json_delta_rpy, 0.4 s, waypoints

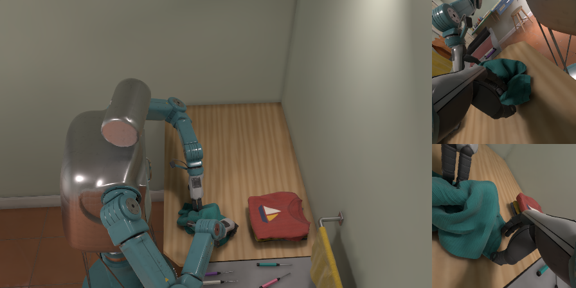R 419 -141 794, 1 1 -100, 77 64 1, 52, tips 15 13 124, 21 80 125, 4 81 125. L 329 29 796, 0 0 -100, -8 100 0, 38, tips 15 -21 124, 21 -74 125, 4 -74 125. Base. Camera 241 -1049 2220, 11 70 -71, 99 -14 2

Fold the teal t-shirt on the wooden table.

{"right": {"position": {"x": 0.2, "y": 0.0, "z": -5.1}, "thumb": {"thumb_x": 0.0, "thumb_y": -0.5, "thumb_z": 0.0}, "index": {"index_x": 0.0, "index_y": 0.2, "index_z": 0.0}, "middle": {"middle_x": 0.0, "middle_y": -0.7, "middle_z": 0.0}}, "left": {"position": {"x": -0.1, "y": 0.0, "z": -3.4}, "thumb": {"thumb_x": 0.2, "thumb_y": 0.2, "thumb_z": 0.0}, "index": {"index_x": 0.0, "index_y": -0.1, "index_z": 0.0}, "middle": {"middle_x": -0.8, "middle_y": 0.4, "middle_z": 0.0}}, "base": {"forward": 0.0, "left": 0.1, "turn_left": 0.0}}
